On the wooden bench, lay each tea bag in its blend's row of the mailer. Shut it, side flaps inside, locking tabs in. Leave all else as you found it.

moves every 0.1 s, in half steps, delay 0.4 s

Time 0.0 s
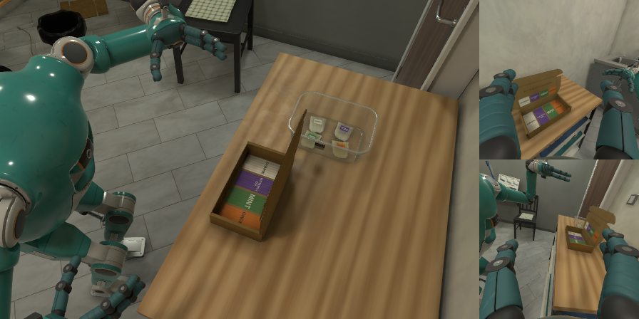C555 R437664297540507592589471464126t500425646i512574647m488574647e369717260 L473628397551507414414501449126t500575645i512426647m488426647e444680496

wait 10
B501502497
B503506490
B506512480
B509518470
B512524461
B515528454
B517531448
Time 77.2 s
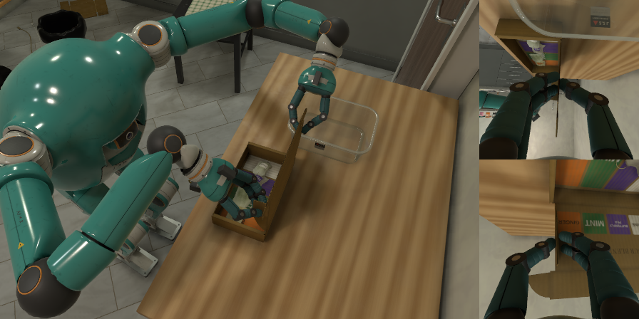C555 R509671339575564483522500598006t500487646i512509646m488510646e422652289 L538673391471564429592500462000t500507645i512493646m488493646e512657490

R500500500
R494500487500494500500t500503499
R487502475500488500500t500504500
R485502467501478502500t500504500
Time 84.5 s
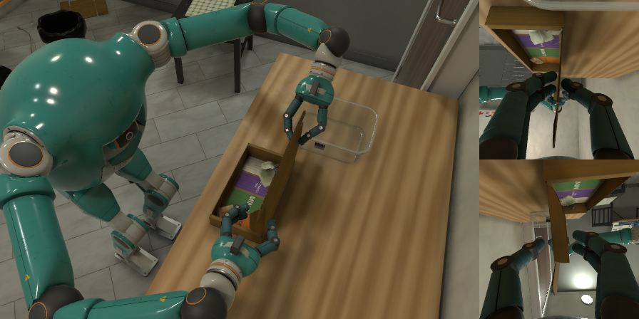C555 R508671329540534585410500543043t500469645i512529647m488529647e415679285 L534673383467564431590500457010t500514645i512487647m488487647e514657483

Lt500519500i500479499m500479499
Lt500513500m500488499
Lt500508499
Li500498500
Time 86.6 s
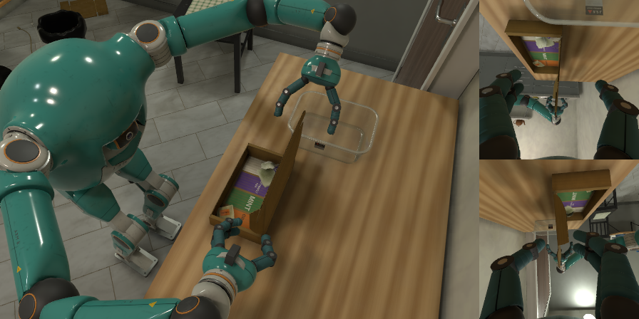C555 R505662317535554577409500541043t500469645i512529647m488530646e417667285 L538665392471572437591500459115t500567646i512435647m488435647e513652484

R501494497 L507486515505498497500
R501498502497500499500 L505492509503498498500
R500500500 L503496505
hold
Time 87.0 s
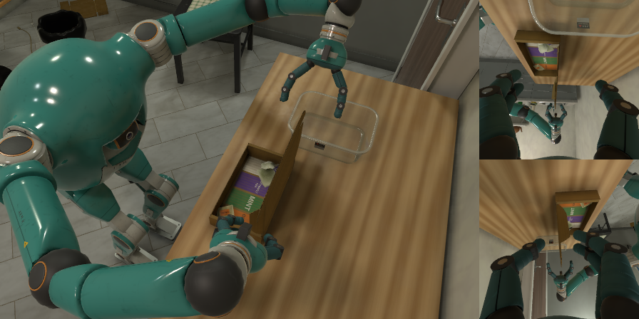C555 R506656315525575561408500539043t500469645i512529647m488530646e427651292 L542659399475577442592500461115t500567646i512435647m488435647e512647483

L500500500
hold
L498500501
L490502504502500499500
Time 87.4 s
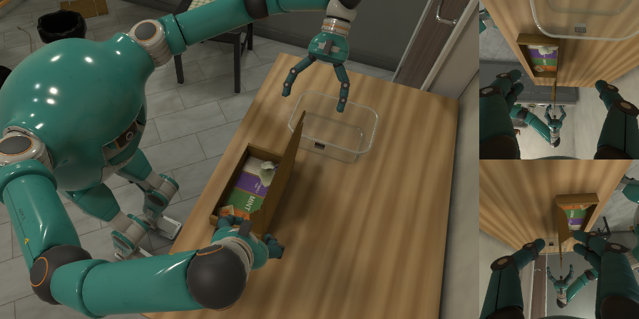C555 R506656315525577559408500538043t500469645i512529647m488530646e428649293 L543657400476579443592500462115t500567646i512435647m488435647e512646483

L478506511504500500500
L460510522508500498500
L439514530510502496500
L425518534514502496500
L420522530517502497500
L426528513517502497500e483488527
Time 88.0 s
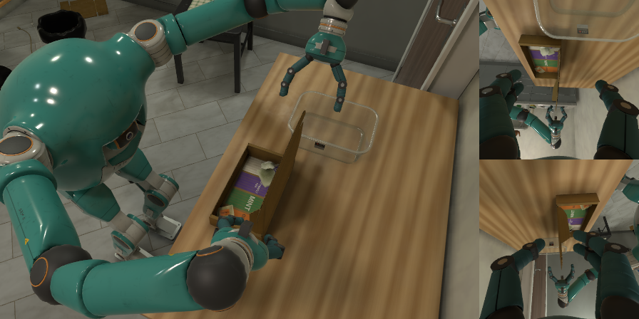C555 R506656315525576559408500538043t500469645i512529647m488530646e428649293 L541658402477580444592500462115t500567646i512435647m488435647e511646485

L432536492518502496500
L442542467520502495500
L450546449520502495500
L457550433522502494500
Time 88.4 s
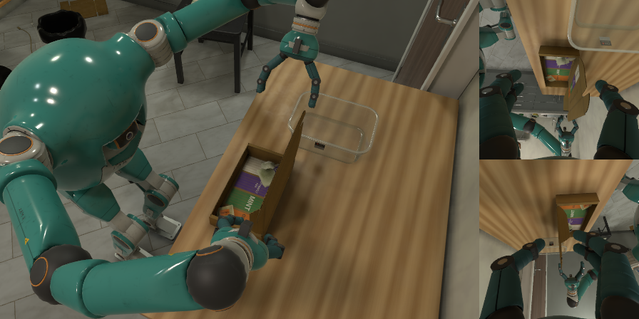C555 R506655315525576560408500538043t500469645i512529647m488530646e428649293 L526662408479585452592501461115t500567646i512435647m488435647e507645496

L460552426522502494500
L463550429520502495500
L470542439516500495500
L479528459511500495500
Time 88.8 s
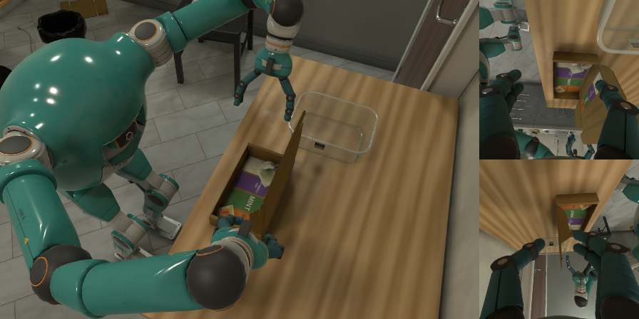C555 R506656315525576559408500538043t500469645i512529647m488530646e428649293 L512671403483592465592502460115t500567646i512435647m488435647e508644491

L487518475
L494508490502500499500e500494488
hold
L500500500
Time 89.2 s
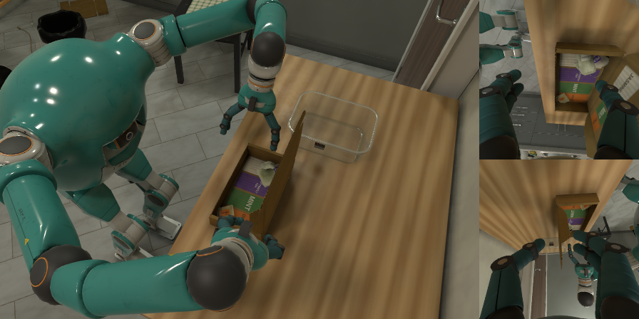C555 R506656315525577559408500538043t500469645i512529647m488530646e428649293 L504681388486597480592505460115t500567646i512435647m488435647e514645472

hold
L500500500
hold
L499504498504500500500
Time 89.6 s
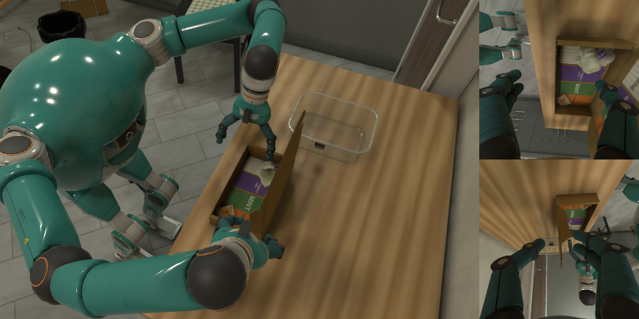C555 R506655315525576559408500538043t500469645i512529647m488530646e428649293 L503684385488598483592505460115t500567646i512435647m488435647e514644468

L499512494508500498500
L498526485515500493500
L495544477524502490500
L494552475530502488500
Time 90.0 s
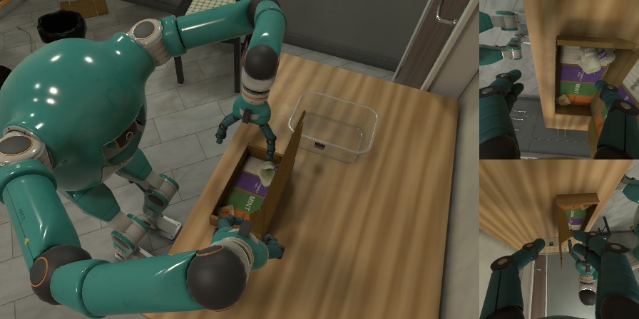C555 R506656315525576559408500538043t500469645i512529647m488530646e428649293 L503684385488598483592505460115t500567646i512435647m488435647e515644468

L496548479526500489500
L496540486516500492500
L499536494509500495500
L501532497
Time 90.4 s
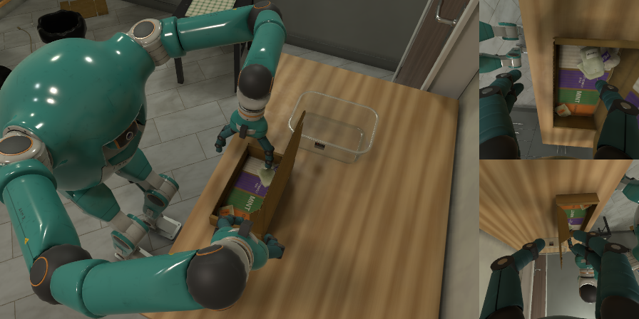C555 R506656315525577559408500538043t500469645i512529647m488530646e428649293 L502691382493600497591506460115t500567646i512435647m488435647e515645459

L499528498
L497518499
L500508500
Lt500499500
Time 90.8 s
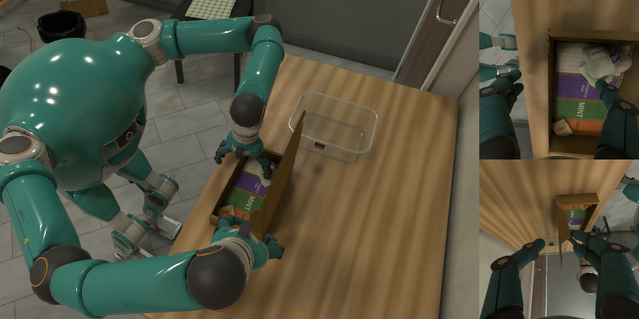C555 R506656315525577559408500538043t500469645i512529647m488530646e428649293 L502700380498600509592505461115t500567646i512435647m488435647e515647448

hold
hold
L492502491t500499500
L485504479
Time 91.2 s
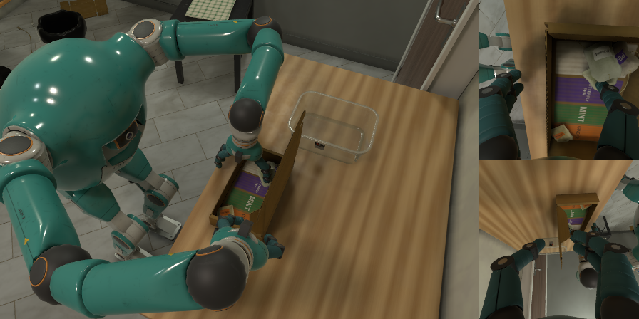C555 R506655315525576559408500538043t500469645i512529647m488530646e428649293 L501703379499600508592504460115t500567646i512435647m488435647e515649448

L482502474
L482500474t500499500
L482500474
L482500474
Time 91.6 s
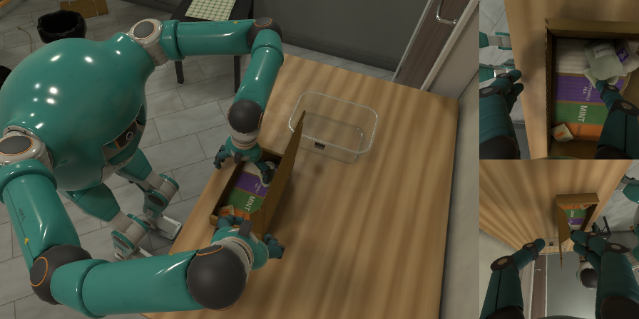C555 R506656315525576559408500538043t500469645i512529647m488530646e428649293 L500703378499600508592504461115t500567645i512435647m488435647e515649447

L483500475
L483500475
L482500474
L483500473
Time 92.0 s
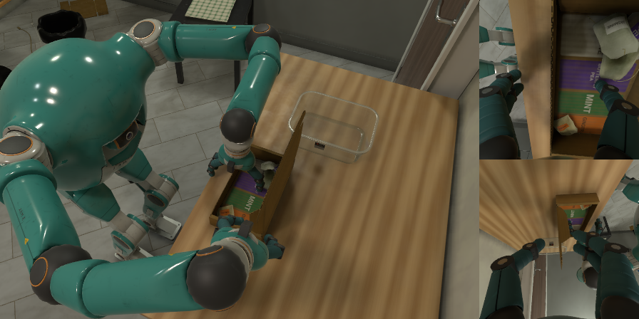C555 R506656315525576559408500538043t500469645i512529647m488530646e428649293 L496703372498600509592505461114t500566645i512435647m488435647e513649441

L482500474
L483498475
L484494477
L489486481
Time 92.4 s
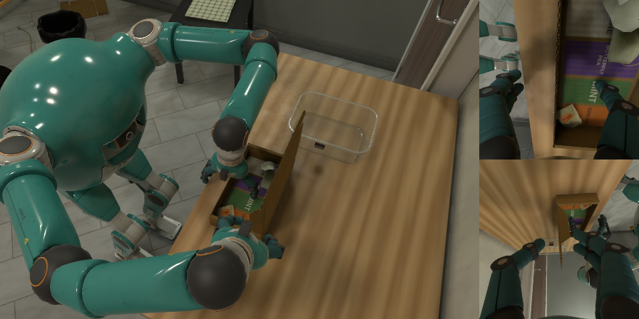C555 R506656315525577559408500538043t500469645i512529647m488530646e428649293 L492703367498600509592505460114t500566645i512435647m488435647e512649435

L495468491
L502454503498500501500
L515454524493500504500
L529462543489500505500e519480566
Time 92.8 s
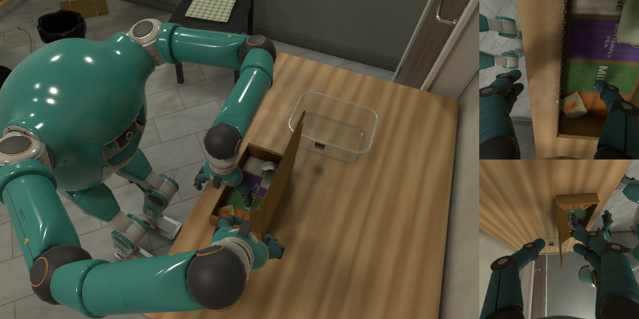C555 R506656315525576559408500538043t500469645i512529647m488530646e428649293 L489703361498600509592505460114t500566645i512435647m488435647e509649429

L539466560485500507500
L543468567484500508500
L541474564484500508500
L535478554487500506500
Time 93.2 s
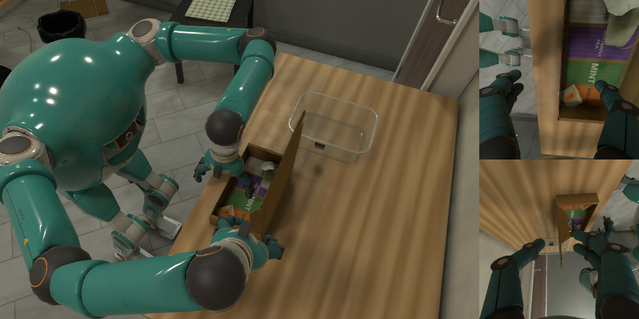C555 R506656315525576560408500538043t500469645i512529647m488530646e428649293 L491694364496600505592505460114t500566645i512435647m488435647e509645431

L525484536491500505500
L514490522495500503500
L506496510
hold
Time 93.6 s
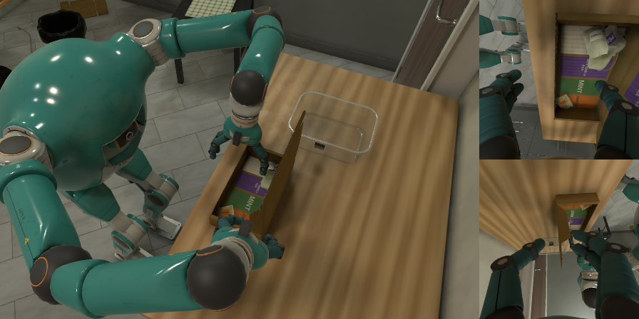C555 R506656315525576559408500538043t500469645i512529647m488530646e428649293 L499687377491599493591505460114t500566645i512435647m488435647e514644452

hold
L504508500506500499500
L509518499511500495500
L517532497520500490500
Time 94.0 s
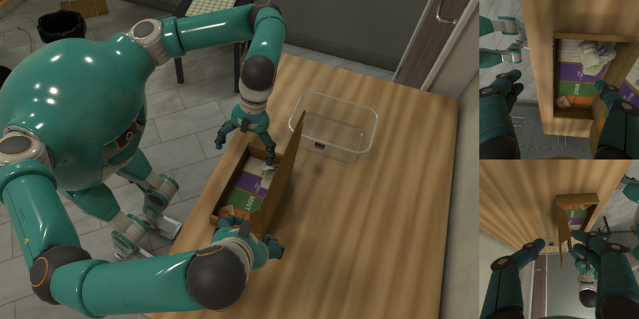C555 R506656315525576559408500538043t500469645i512529647m488530646e428649293 L502685381490599489591505460114t500566645i512435647m488435647e515644460

L523544495528500488500
L522544498526500489500
L516538500518500491500
L509534499511500495500
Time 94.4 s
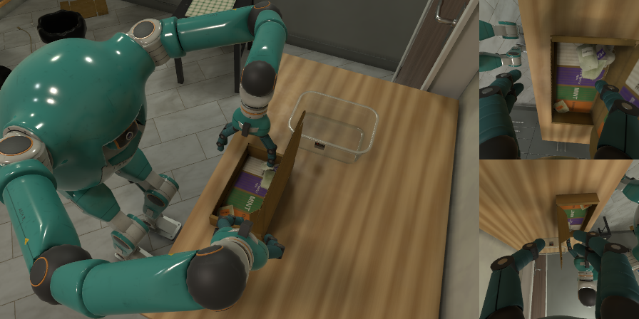C555 R506656315525576559408500538043t500469645i512529647m488530646e428649293 L504688382492600495591505460114t500566645i512435647m488435647e515645458

L504532500
L502528499502500499500
L500522500
L498514501
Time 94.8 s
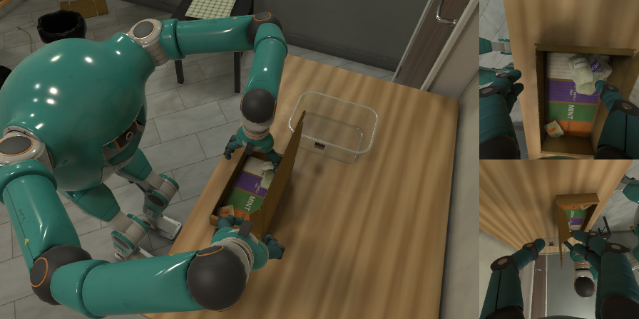C555 R506656315525576559408500538043t500469645i512529647m488530646e428649293 L508697381499599512592506461114t500566645i512435647m488435647e515646449

Lt500501500
hold
Lt500500501
L499502498
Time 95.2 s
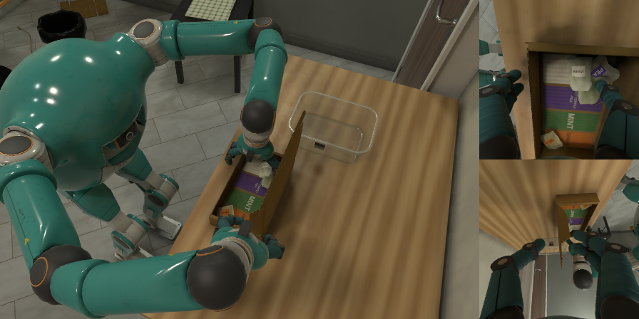C555 R506656315525576559408500538043t500469645i512529647m488530646e428649293 L508702381500599514592506461114t500566645i512435647m488435647e515649448

L492502491
L484502482498500501500
L479502478t500499500
L476502477498500504500t500498500
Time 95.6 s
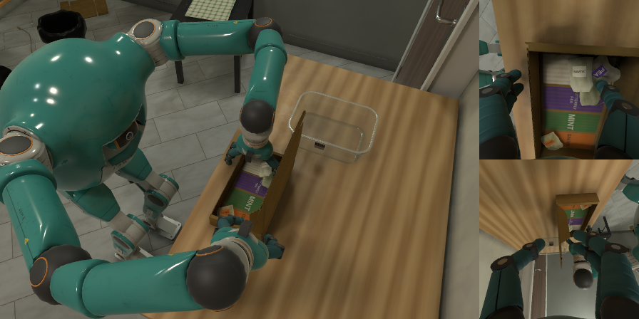C555 R506656315525576559408500538043t500469645i512529647m488530646e428649293 L508703381500599513592505461115t500567645i512435647m488435647e515649448

L476502477
L479502478498500501500
L476502477498500501500
L476502477t500498501
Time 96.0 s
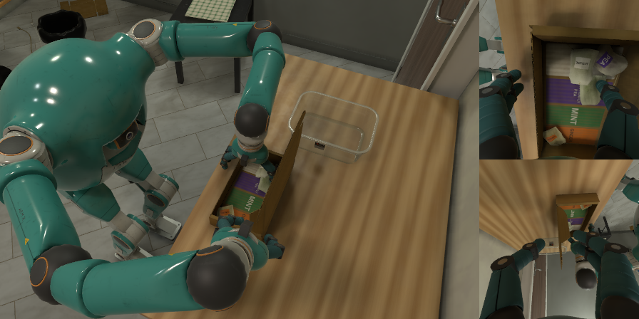C555 R506656315525576559408500538043t500469645i512529647m488530646e428649293 L505703378500599512592505461116t500568645i512435647m488435647e514649445

L478502479498500504500
L479502478
L478502479
L478500479498502501500
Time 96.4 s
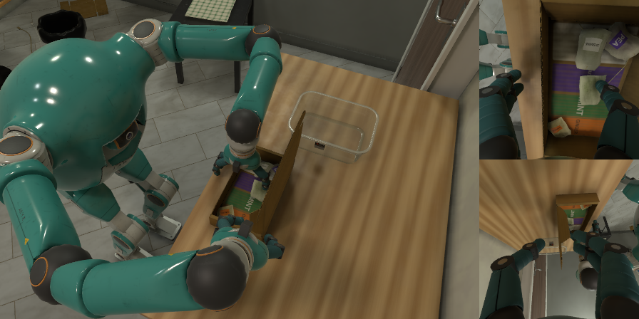C555 R506656315525576559408500538043t500469645i512529647m488530646e428649293 L500703373499599511592505461115t500567645i512435647m488435647e513649440

L482488483
L491472489
L501458502497500502500
L509452515495500503500t500501499
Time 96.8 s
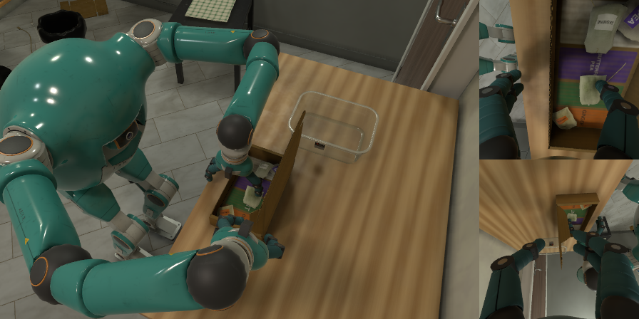C555 R506656315525576559408500538043t500469645i512529647m488530646e428649293 L495703368499600510592505461115t500567646i512435647m488435647e512650436

L523454538490500506500e511478556
L535462554485500507500
L538468559484500508500
L534474552485500507500
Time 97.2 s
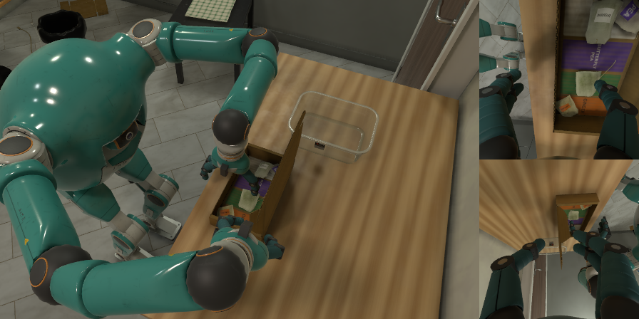C555 R506656315525576559408500538043t500469645i512529647m488530646e428649293 L494696367498600508592505461113t500565646i512435647m488435647e511647434

R500500500 L524482535489500505500
L515490521495500503500
L506496510
L502498503500500500500
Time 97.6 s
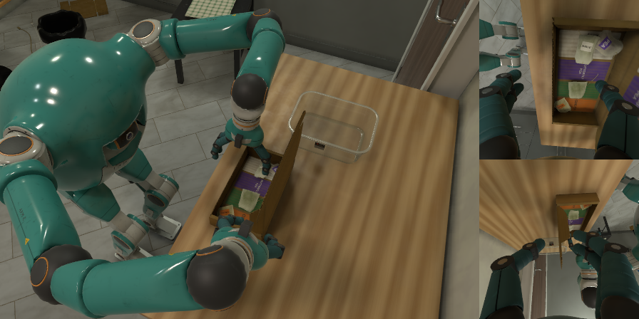C555 R506655315525576559408500538043t500469645i512529647m488530646e428649293 L501688378493600497592505460114t500567645i512435647m488435647e514644450

hold
hold
L504506502503500498500
L511516507508500498500
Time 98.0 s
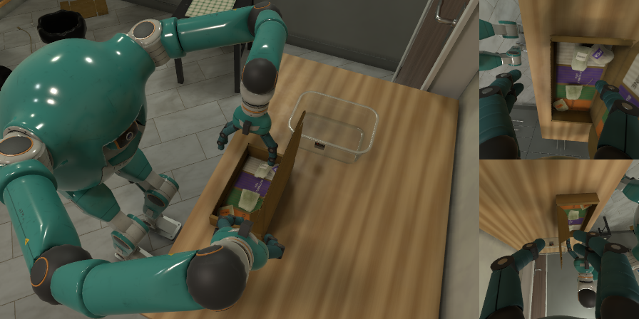C555 R506655315525576559408500538043t500469645i512529647m488530646e428649293 L504686382491599493591505460114t500567645i512435647m488435647e515645458

L523530514517500494500
L529542520523500491500
L529542520523500491500
L524538516518500491500
L515536509510500494500
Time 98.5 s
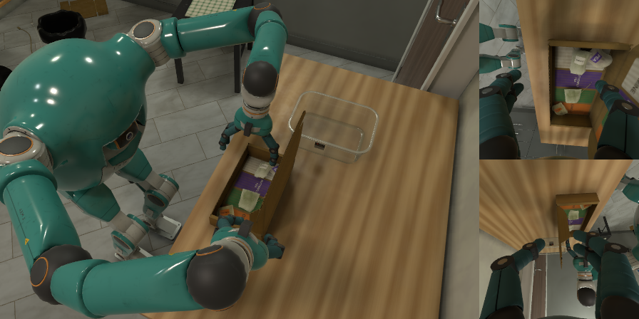C555 R506655315525576559408500538043t500469645i512529647m488530646e428649293 L505688383493600497592506460114t500567645i512435647m488435647e515645458

L506534506
L501530502502500499500
L500524500
L500514500
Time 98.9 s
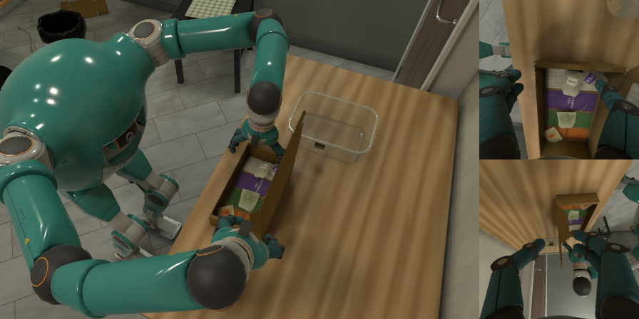C555 R506655315525576559408500538043t500469645i512529647m488530646e428649293 L511697387499599512592505461114t500567645i512435647m488435647e515647454

hold
hold
L495504489499500503500t500499501
L488504477
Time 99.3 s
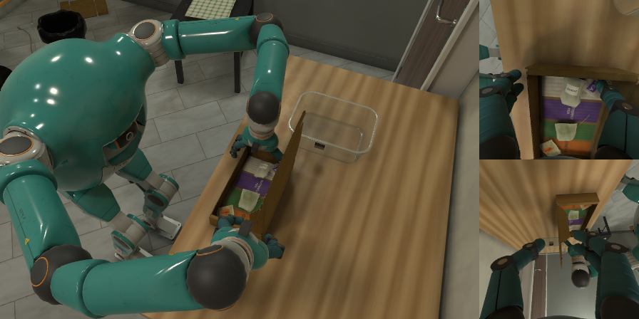C555 R506655315525576559408500538043t500469645i512529647m488530646e428649293 L512703387500599513592505461115t500567645i512435647m488435647e516650454

L485502472498500504500
L485502472497500502500
L485504472497500502500
L484504470498500504500
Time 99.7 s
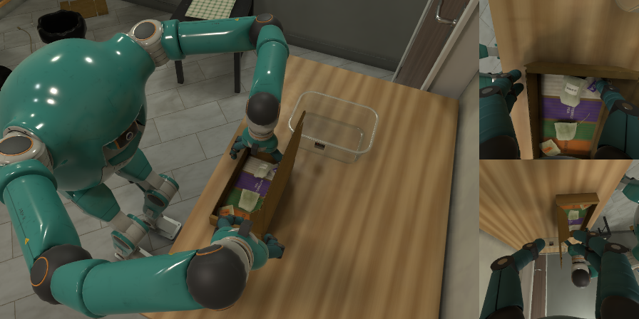C555 R506655315525576559408500538043t500469645i512529647m488530646e428649293 L511703386500599512592505461115t500567645i512435647m488435647e516650454

L486502469498500504500t500498501
L487500471498502504500
L489486478498502504500
L491470489
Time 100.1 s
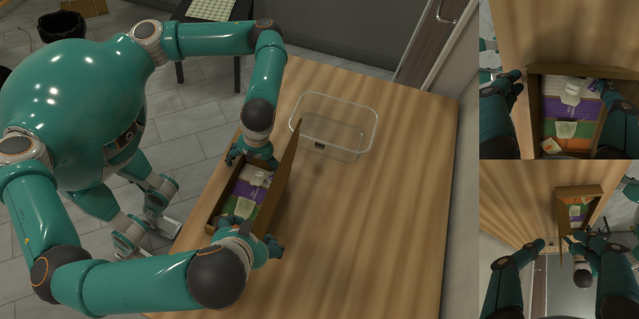C555 R506655315525576559408500538043t500469645i512529647m488530646e428649293 L508703380500599510592504462115t500567645i512435647m488435647e515651449

L491454496495500503500
L485446502491500505500t500501499e497470514
L475448508485500507500
L467454511479500508500
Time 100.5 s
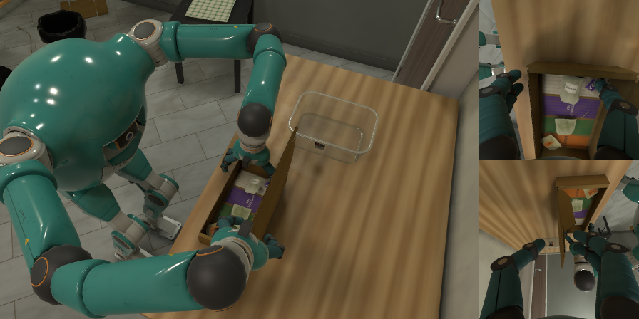C555 R506656315525576559408500538043t500469645i512529647m488530646e428649293 L505701375498600509592505461114t500566646i512435647m488435647e514650444

L471470511482500509500
L484480508490500506500
L492492502495500503500
L497498499498500501500
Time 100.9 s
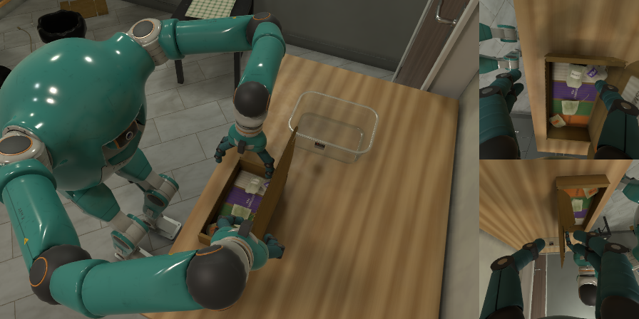C555 R506655315525576559408500538043t500469645i512529647m488530646e428649293 L501690375495600500592505461114t500566645i512435647m488435647e514645447

hold
hold
R499500494 L506506499503500498500
R493500485 L511514498508500498500
